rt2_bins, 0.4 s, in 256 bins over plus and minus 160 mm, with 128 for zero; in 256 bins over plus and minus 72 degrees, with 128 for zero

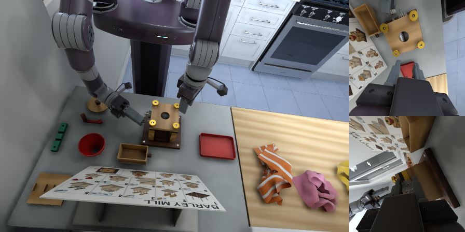R 430 25 98, 48 87 -13, -26 -1 -97, 30. L 422 186 225, 0 0 -100, -87 50 0, 34. Base. Camera 804 91 716, -56 9 -83, -5 99 15

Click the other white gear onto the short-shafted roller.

0 129 145 128 128 128 128 254 128 128 128 128 128 128 162 128 128 128
